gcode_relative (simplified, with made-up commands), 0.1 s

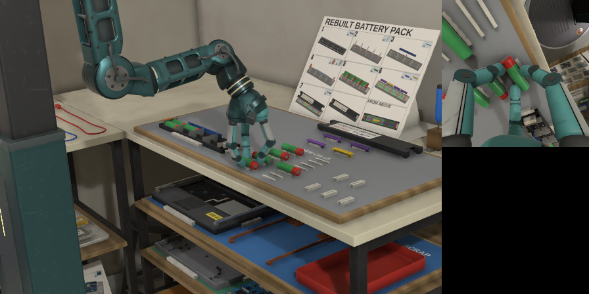R 380 -78 35, -4 0 -100, -49 87 2, 30, tips 0 -27 153, 14 8 155, -23 14 153. Base. Camera -549 -1343 594, 53 79 -32, 81 -58 -6

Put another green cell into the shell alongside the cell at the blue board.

G91 G1 X-0.1 Y2.6 Z11.1 A0.0 B0.0 C0.0 S15.6
